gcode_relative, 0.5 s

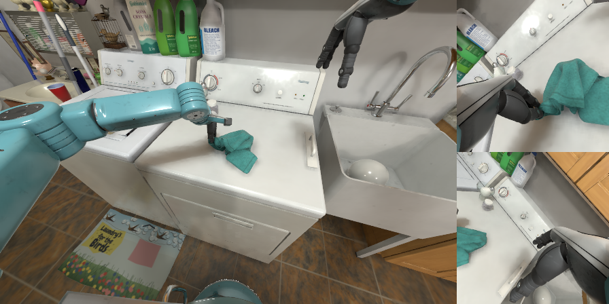R 534 -192 1238, 0 0 -100, 100 0 0, 96, tips 15 -12 123, 21 106 124, 4 106 125. L 582 103 985, 0 0 -100, -100 0 0, 0, tips 16 -37 125, 21 -51 126, 5 -46 124. Base. Camera 152 7 1356, 69 6 -72, 8 -100 0

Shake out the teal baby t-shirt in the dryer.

T2 G91 G1 X2.9 Y-4.4 Z66.4
